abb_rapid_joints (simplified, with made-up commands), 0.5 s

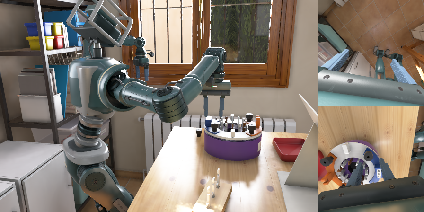R joints 134 90 -111 117 -79 111 156, 321 -421 161, -1 0 -100, -80 60 1, 42. L joints -20 124 29 112 122 -83 34, 384 325 186, 0 0 -100, 0 -100 0, 110. Torso joints 400. Base. Camera -310 -1176 465, 46 85 -27, 88 -48 -3
T_ROB_R: MoveAbsJ [133.9,90.2,-111.2,117.1,-79.1,110.6,155.9], v10, fine, tool0;
T_ROB_R: g_MoveTo 42.3;
T_ROB_L: MoveAbsJ [-19.8,124.3,28.9,111.9,121.7,-82.9,34.5], v10, fine, tool0;
T_ROB_L: g_MoveTo 110.0;
Set_torso [399.9];
Set_base [0.0,0.0,0.0];

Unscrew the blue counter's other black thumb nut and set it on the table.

T_ROB_R: MoveAbsJ [132.2,92.4,-111.0,116.8,-81.3,110.5,164.3], v40, fine, tool0;
Set_base [-0.1,-0.1,0.0];
